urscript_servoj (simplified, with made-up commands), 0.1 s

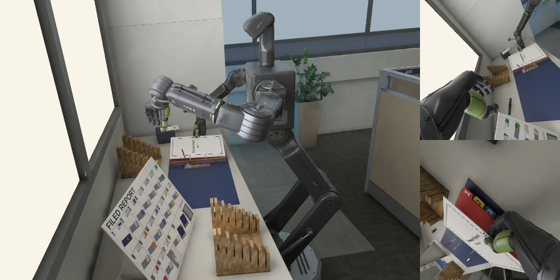R joints 35 76 -72 75 144 -60 47, 371 -371 77, 0 99 -11, 23 -11 -97, 0, tips 15 41 124, 20 52 125, 3 50 123, -12 47 120, -27 55 108. L joints 96 75 -78 99 130 -70 -45, 441 273 392, 9 -23 -97, -34 91 -25, 29, tips 15 -25 124, 21 -69 125, 4 -69 125, -12 -70 122, -27 -72 109. Torso joints 441. Base. Camera 244 1375 775, 3 -92 -38, -100 0 -7
right: servoj([0.6101, 1.3288, -1.2480, 1.3065, 2.5187, -1.0538, 0.8235])
right: rq_move(255)
right: set_thumb([0.015, 0.041, 0.124])
right: set_index([0.020, 0.052, 0.125])
right: set_middle([0.003, 0.050, 0.123])
right: set_ring([-0.012, 0.047, 0.120])
right: set_little([-0.027, 0.055, 0.108])
left: servoj([1.6838, 1.3032, -1.3618, 1.7303, 2.2729, -1.2175, -0.7904])
left: rq_move(177)
left: set_thumb([0.015, -0.025, 0.124])
left: set_index([0.021, -0.069, 0.125])
left: set_middle([0.004, -0.069, 0.125])
left: set_ring([-0.012, -0.070, 0.122])
left: set_little([-0.027, -0.072, 0.109])
set_torso([0.441])
set_base([0.000, 0.000, 0.0000])

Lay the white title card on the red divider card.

right: servoj([0.5981, 1.3094, -1.2485, 1.2808, 2.5223, -1.0524, 0.8059])
right: set_thumb([0.015, 0.077, 0.103])
right: set_index([0.019, 0.034, 0.116])
right: set_middle([0.005, 0.042, 0.119])
right: set_ring([-0.011, 0.044, 0.119])
right: set_little([-0.027, 0.056, 0.108])
left: rq_move(178)
left: set_index([0.021, -0.068, 0.126])
left: set_little([-0.027, -0.071, 0.109])
